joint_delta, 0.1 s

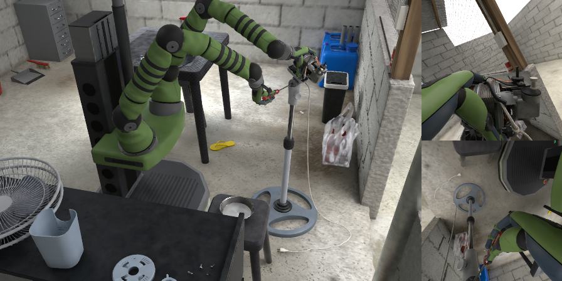R joints -35 34 -10 102 -147 -35 -42, 614 135 856, 52 79 -34, -50 -4 -86, 12, tips 6 32 146, 22 52 142, 5 67 144. L joints -34 35 -20 88 -81 68 112, 743 260 938, 29 38 -88, -46 -75 -47, 83, tips 15 8 143, 23 -95 143, 6 -86 143. Torso joints 248. Camera 788 -1491 1712, -23 79 -56, 96 26 -3

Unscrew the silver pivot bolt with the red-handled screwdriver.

R384490417546387617556488t503528496i499498499m500476487 L498500500499501504506485t504468502i498515502m499519494
